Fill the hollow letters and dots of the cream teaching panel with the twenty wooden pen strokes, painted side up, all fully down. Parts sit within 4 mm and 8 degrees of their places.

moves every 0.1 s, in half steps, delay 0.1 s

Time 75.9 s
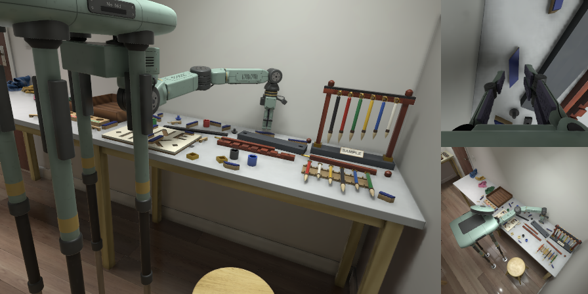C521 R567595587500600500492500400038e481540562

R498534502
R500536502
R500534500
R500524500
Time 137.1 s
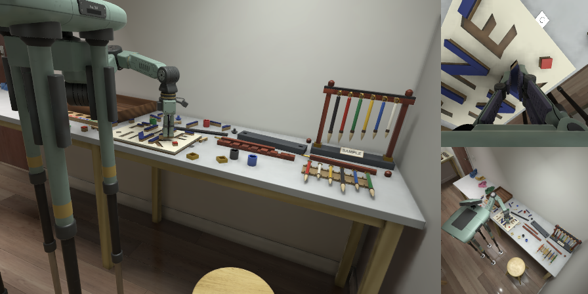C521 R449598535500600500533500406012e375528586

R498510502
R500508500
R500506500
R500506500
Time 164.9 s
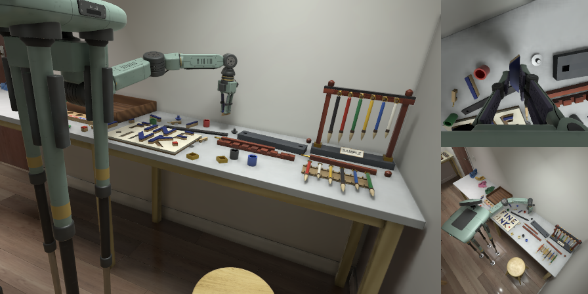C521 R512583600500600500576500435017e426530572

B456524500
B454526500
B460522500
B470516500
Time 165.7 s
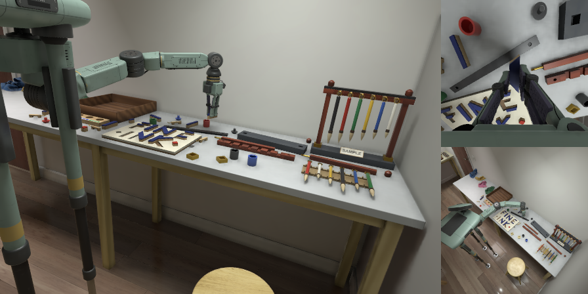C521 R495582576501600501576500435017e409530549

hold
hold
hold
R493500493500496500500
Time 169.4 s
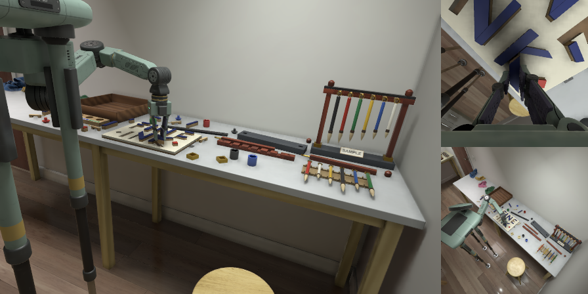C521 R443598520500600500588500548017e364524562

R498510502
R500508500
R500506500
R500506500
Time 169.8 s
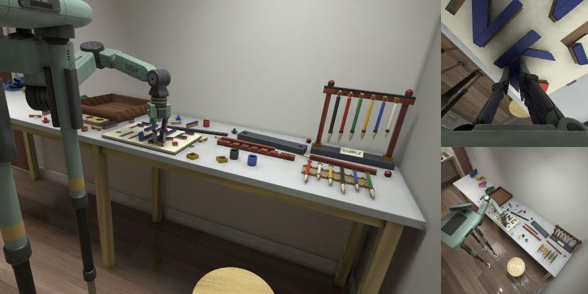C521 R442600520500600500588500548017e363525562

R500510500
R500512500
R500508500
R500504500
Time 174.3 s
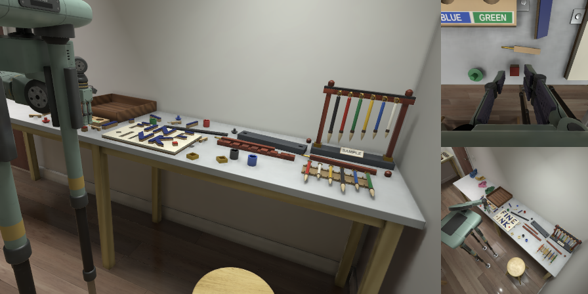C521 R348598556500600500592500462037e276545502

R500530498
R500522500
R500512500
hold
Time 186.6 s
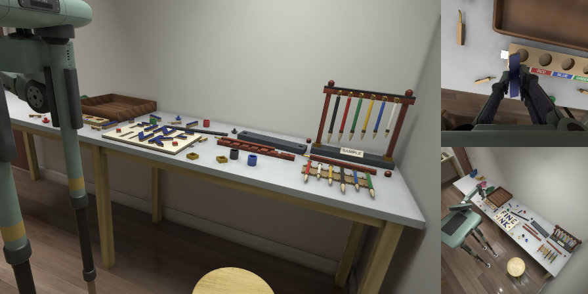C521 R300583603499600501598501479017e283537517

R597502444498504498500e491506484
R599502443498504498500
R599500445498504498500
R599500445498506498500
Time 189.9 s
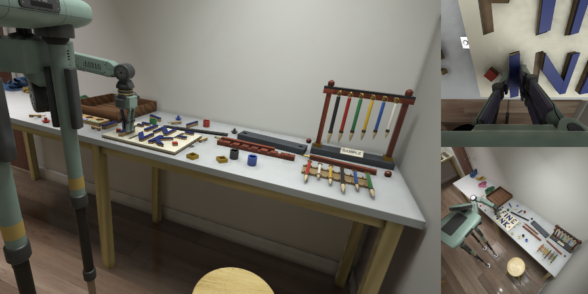C521 R401600546500600500593500462017e311528546

R500506500
R500508500
R500510500
R500508500
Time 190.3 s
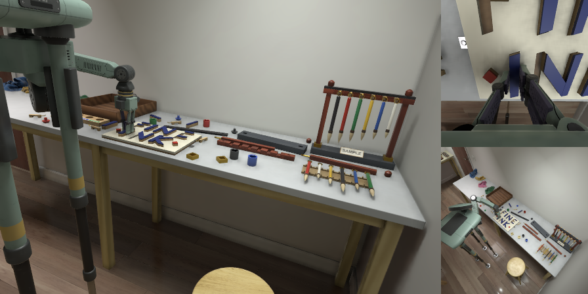C521 R401602546500600500593500462017e311529547

R500506500
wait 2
R500502500500502500510
R500502500500500500506
R500502502500500500500
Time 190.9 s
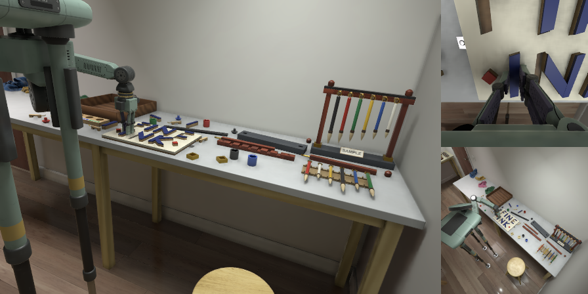C521 R401603546500600500593500462017e311530547

hold
hold
R500500500
R500492500
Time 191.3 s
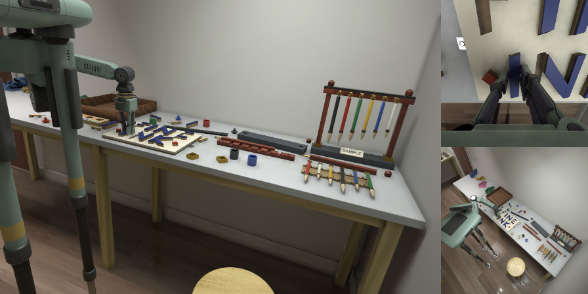C521 R401603546500600500593500462023e311530547

R500482500
R500464502500502500500
R498442508500506500500
R494432529500510500506e492486488
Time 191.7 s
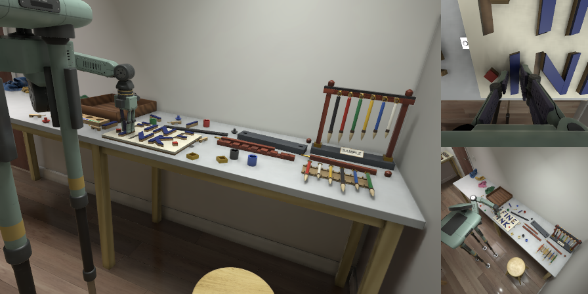C521 R401599546500600500592500462023e311528546

R488440561500512500500e489498492
R483460586500514500500
R480482600500516500500
R479496604500516502500
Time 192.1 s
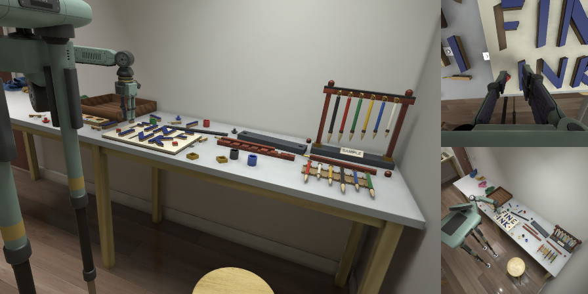C521 R399587557501600500589500454029e309527544

R479500604500516502500
R479500604502514500500
R477502605502514500500
R479504602502516500500
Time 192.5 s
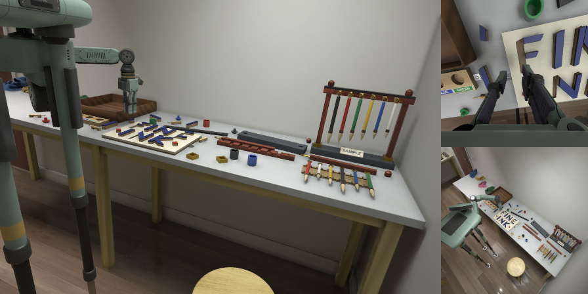C521 R394586579500600499583499444029e310530546

R480508600502516500500
R485520576502512500500
R490536551502508500500
R497540524
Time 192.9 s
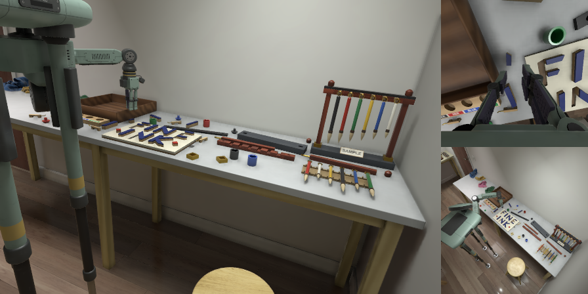C521 R390588599500600499577499436029e314533550

R498530508
R500520500
R500512500502500500500
R500506500
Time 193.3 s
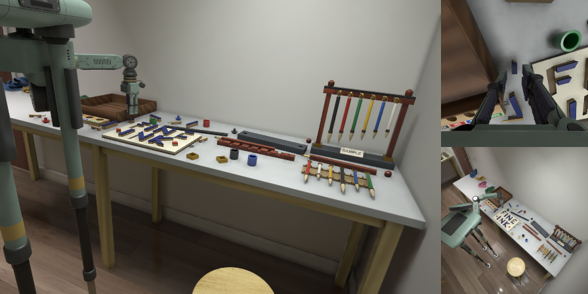C521 R389594602500600500576500435029e315537551

hold
hold
hold
R502512500
R502524500
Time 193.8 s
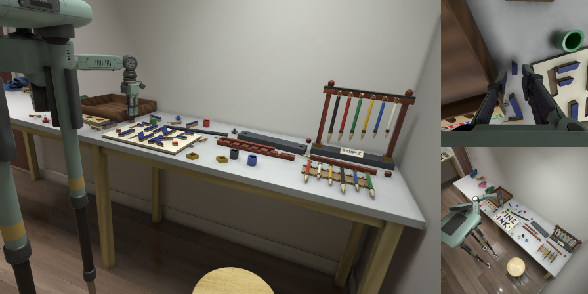C521 R389595602500600500576500435029e314537551

R500534500
R500536500
R498532500
R500522500
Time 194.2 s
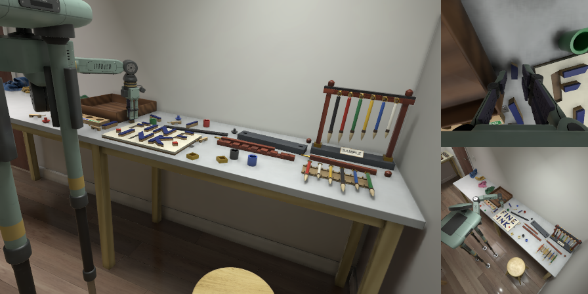C521 R389602602500600500576500435029e314540551

R500512500
hold
hold
R500500500500500500471
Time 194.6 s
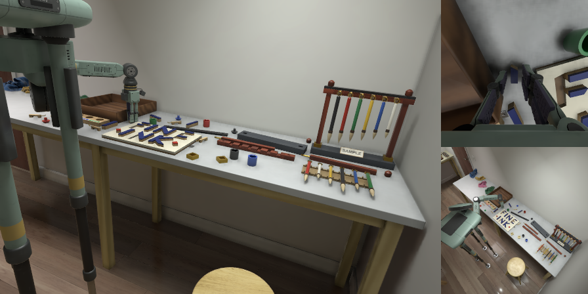C521 R389605602500600500576500435029e314541552

hold
hold
hold
hold
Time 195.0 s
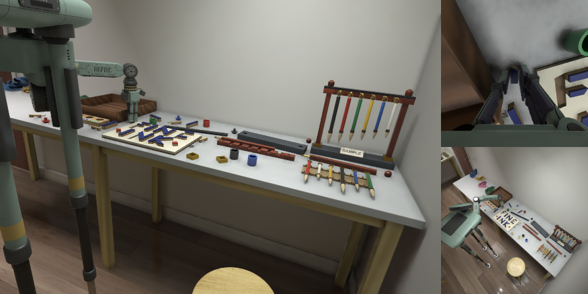C521 R389605602500600500576500435016e314541552

hold
hold
hold
R500486500
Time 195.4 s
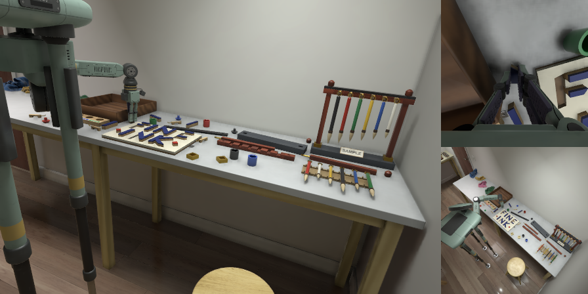C521 R389605602500600500576500435013e314541552

R500468500500502500500
R502442500500506500500e504480499
R507420495500514500500
R529416479500526500500
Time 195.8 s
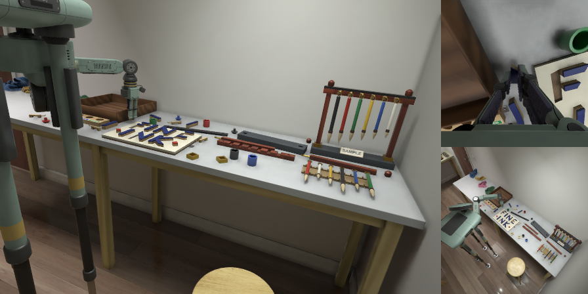C521 R389598602500600500575500433013e314539551

R555424462500534500500
R578454448500538502500
R589482445500540502500
R594496439498540500500
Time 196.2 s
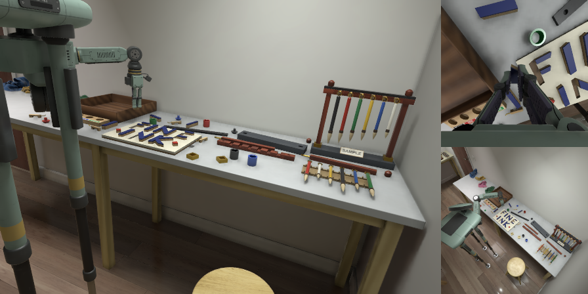C521 R400583595500600501558501419013e320532553

R592500439498538498500
R594500437500540498500
R594500437500540500500
R594500437500540500500
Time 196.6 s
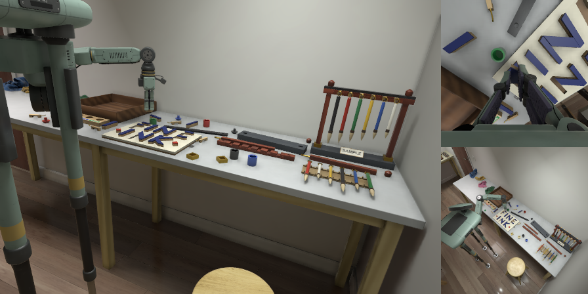C521 R419583582500600500532500405013e333531558

R594500437498540500500
R594500437498538500500
R592500439500538498500
R592502439500538498500
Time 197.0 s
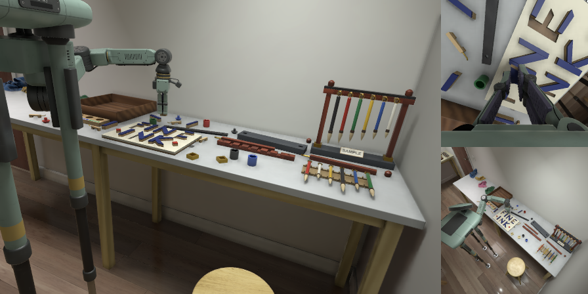C521 R439583569499600500504500400013e350531563

R594504437500540498500
R589520443500540500500
R575538450500536500500
R547556471500526498500
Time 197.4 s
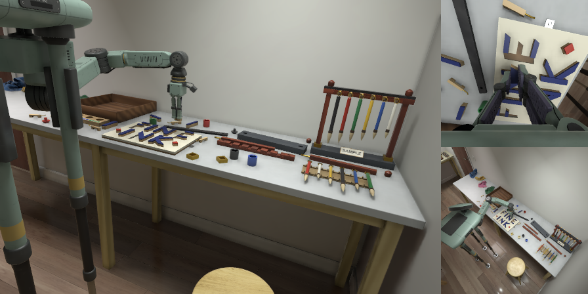C521 R459584557499600500475500403013e369531563

R519562487500516498500e513542507
R502550498e501534506
R500532500
R500518500
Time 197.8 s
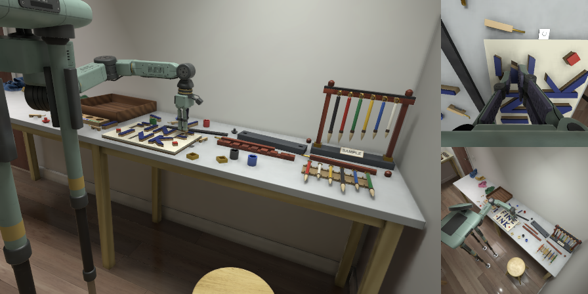C521 R465596553500600500462500407013e376538564

R500510500
R500504502
R500502502
hold
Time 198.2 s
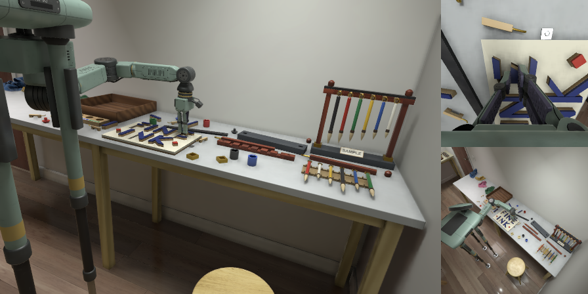C521 R465598553500600500462500407013e376540564

hold
hold
R500504498
R500508498
R500510500498502500500
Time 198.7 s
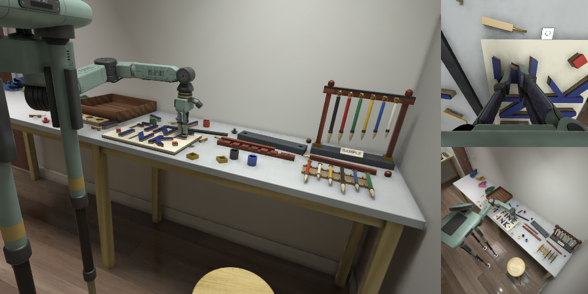C521 R465599553500600500462500407013e376540564

R500508500
R500508500
R500508500
R500510500
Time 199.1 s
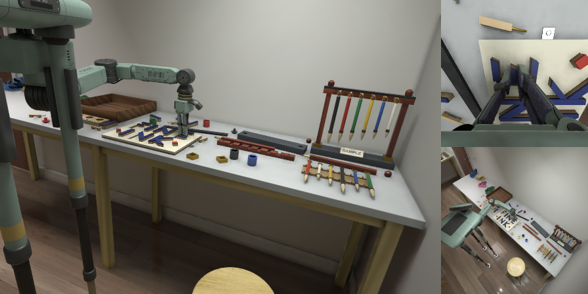C521 R465601553500600500462500408013e375541565

R500510500
R500508500
R500506500
hold
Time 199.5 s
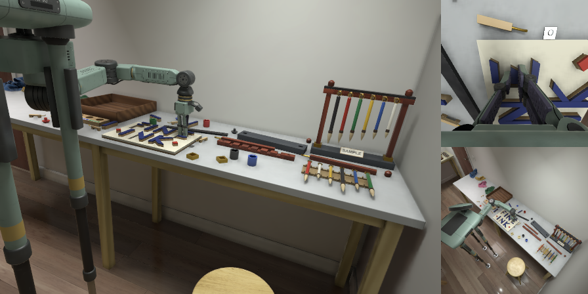C521 R465603553500600500462500408013e376542565

hold
R500502500500500500510
R500502500500500500506
hold
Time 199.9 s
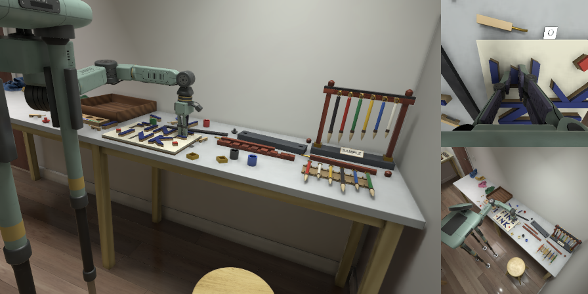C521 R465603553500600500462500408016e376542565

hold
R500496500
R500488500
R500474502
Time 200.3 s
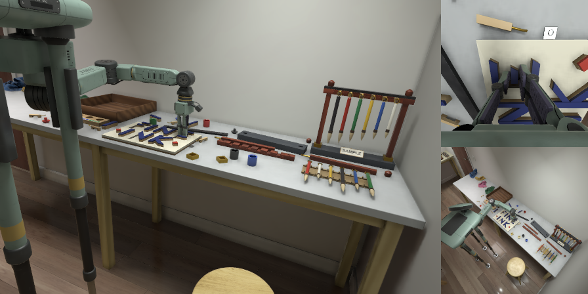C521 R465603552500600500462500408019e376542565

R494450507500502500500
R489430516500506500515
R473432542500508500500
R456450567500510500500
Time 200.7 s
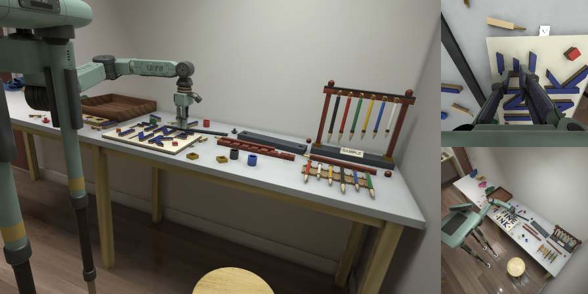C521 R464591555500600500459500409020e374537564

R444472585500512500500
R442490586500512500500
R441500590500512500500
R441502590500512500500
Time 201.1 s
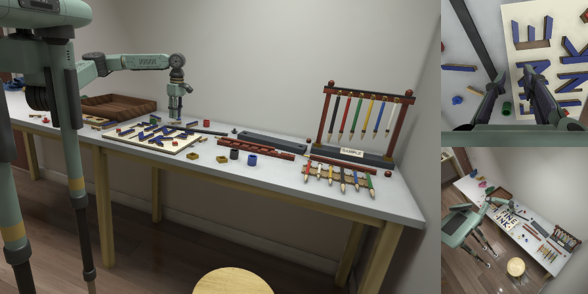C521 R452586572501600500452500412034e363535565

R441502592500510500500
R441502590502510500500
R441500590502512500500
R439500592502512502500
